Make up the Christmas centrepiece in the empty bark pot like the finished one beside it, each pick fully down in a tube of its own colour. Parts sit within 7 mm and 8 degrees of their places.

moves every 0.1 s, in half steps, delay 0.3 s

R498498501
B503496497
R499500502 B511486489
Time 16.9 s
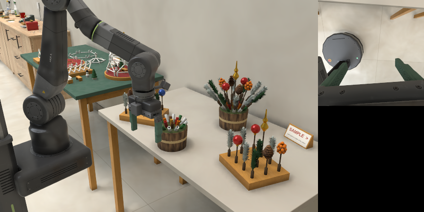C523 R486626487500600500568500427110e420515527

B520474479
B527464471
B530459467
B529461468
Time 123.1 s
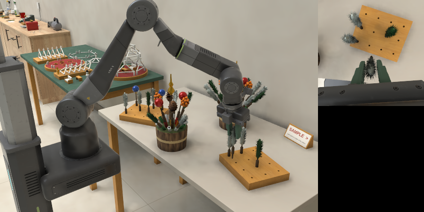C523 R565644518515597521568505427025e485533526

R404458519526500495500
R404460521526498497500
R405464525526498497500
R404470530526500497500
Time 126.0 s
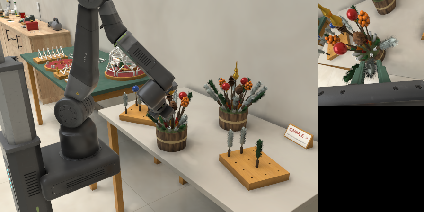C523 R504637547523567571571538441025e448514523

R501522518
hold
hold
hold
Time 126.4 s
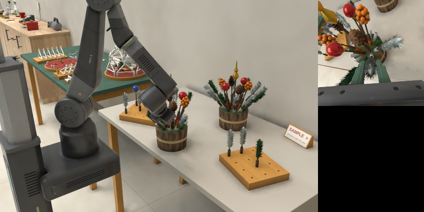C523 R505643552523567571571538441025e456516523

R501502502498500501523
hold
hold
hold
hold
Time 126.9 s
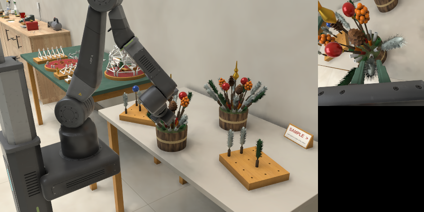C523 R505643552523567571571538441025e457517524

hold
R498498501
hold
hold
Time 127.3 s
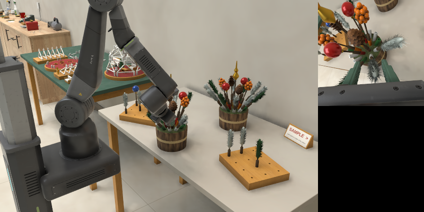C523 R505643553523567571571538441048e457517524

R495478483
R496456464
R519446451494500502500
R549452446487500504491
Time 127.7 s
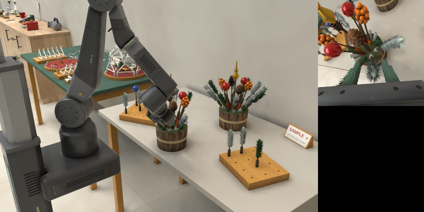C523 R505643553523567570571538441048e457517524

R577468451482500503500
R595482460480500504500
R603494468478500504500
R604500470478502502500
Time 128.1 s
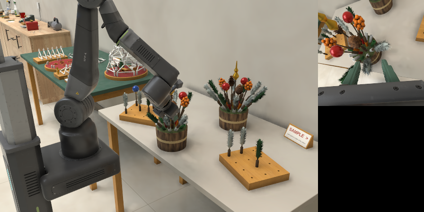C523 R510633542522571567570536439048e448514523

R602504473476502503500
R603506475474500503500
R604508476474500503500
R602512479474500503500
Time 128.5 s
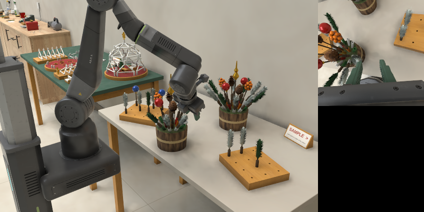C523 R535631533520582553569527433039e461518524

R602514479476500503500
R602516479476500503500
R602520479476500503500
R600524479478500502500
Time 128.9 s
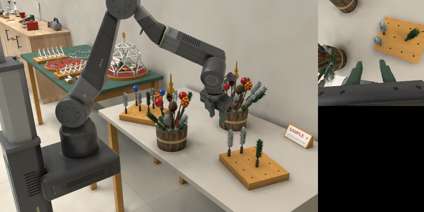C523 R556632529516591538569517430039e472524526

R594532481482502501500
R583538484484500501500
R555540490488500501500
R527536494492500500500
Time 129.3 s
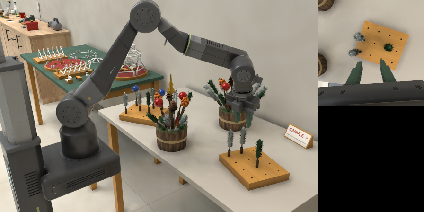C523 R579637523514597522569507428039e490537528

R508520498
R500506500
hold
hold
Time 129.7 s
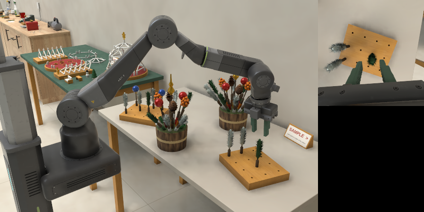C523 R592645521512599512568501427039e502549530

hold
hold
R496496501
hold
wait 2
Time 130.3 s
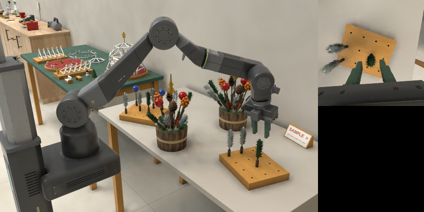C523 R593646521512599512568500427039e502549530

R496532499
R496564499
R496566501
R496550501499500498485
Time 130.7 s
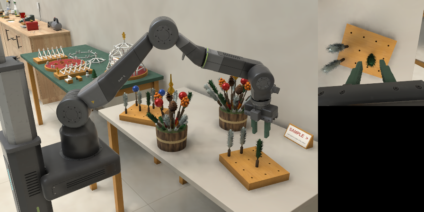C523 R593647521513598512568500427039e502549530

R496530501
R496514499
R498504501
R498500501
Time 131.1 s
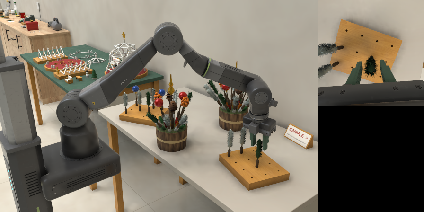C523 R592660521513598512568500427039e506554530

hold
hold
hold
hold
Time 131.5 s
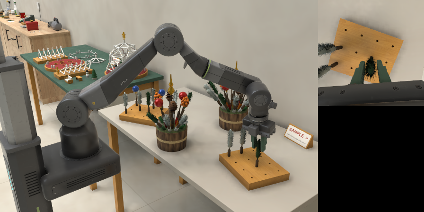C523 R592661521513598512568500427026e506555530

R498474501500500500497
R494448500
R478428496504500505500
R460422493509500510500
R440426494512500513500
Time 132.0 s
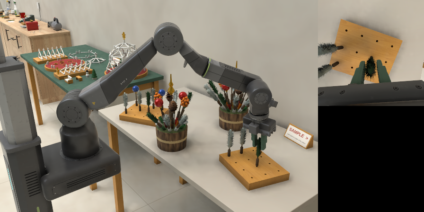C523 R592656521513598512568500427026e504553530

R421436500515500516500
R413446510516500520500
R410454522519500522500
R409460537520500526500
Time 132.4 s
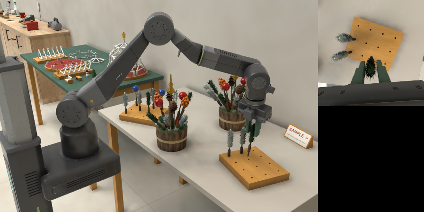C523 R582642520505598519568510427025e498545528

R410466549522500527500
R418474563522500525500
R428480575522500525500
R437490585519500524500
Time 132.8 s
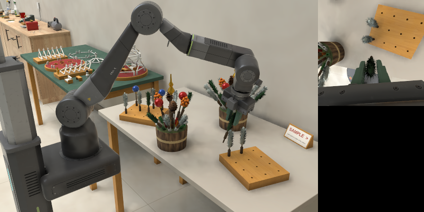C523 R563632525489594533564532430025e489536526

R444498587519498522500
R452506587516498518500
R462514578513500515500
R470520556509500510500
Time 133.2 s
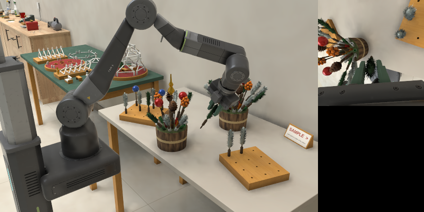C523 R548629542473584546556553437025e484532529

R480520533506500505500
R488512516
hold
R498498501500500500500
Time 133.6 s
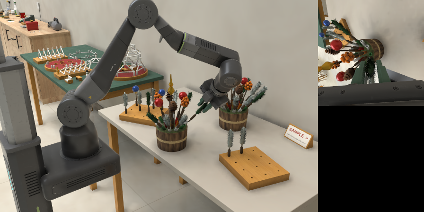C523 R541633557465577553551563442025e485533534

hold
R496500501
R488512508
R481522514
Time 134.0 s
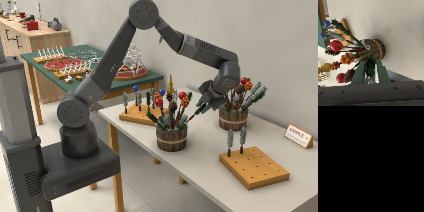C523 R540634558464577553551564442025e485533535

R479524514
R481524514
R481526514
R482524516
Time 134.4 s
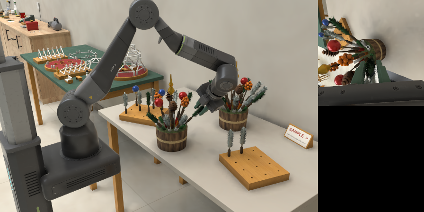C523 R537638560464577553551564442025e486533536

R486514510
hold
hold
R496502501500500500523
